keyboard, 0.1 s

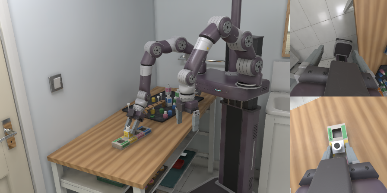R -125 679 1392, -41 77 -49, -76 0 65, 44. L 166 530 1127, 0 100 0, -58 0 82, 94. Base. Camera 742, -2 32 95, 100 5 0

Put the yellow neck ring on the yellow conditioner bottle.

R> r4
